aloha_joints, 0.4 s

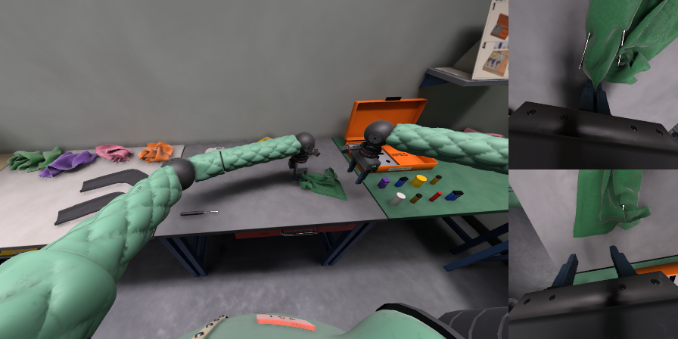R joints 93 80 -106 120 84 -79 -49, 606 -485 912, 0 0 -100, 100 0 0, 60. L joints 67 2 -82 84 66 -94 -10, 700 -266 821, 0 0 -100, -100 0 0, 3. Torso joints 679. Base. Head -5 44. Camera 144 -15 1441, 71 -6 -70, -9 -100 0
[1.163, 0.032, -1.436, 1.466, 1.146, -1.638, -0.177, 0.03, 1.628, 1.393, -1.842, 2.092, 1.460, -1.382, -0.856, 0.54, 0.679, 0.000, 0.000, 0.000, -0.088, 0.767]

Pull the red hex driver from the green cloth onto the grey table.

[1.202, 0.018, -1.401, 1.481, 1.181, -1.688, -0.159, 0.02, 1.630, 1.384, -1.835, 2.080, 1.467, -1.387, -0.860, 0.54, 0.679, 0.000, 0.000, 0.000, -0.088, 0.767]
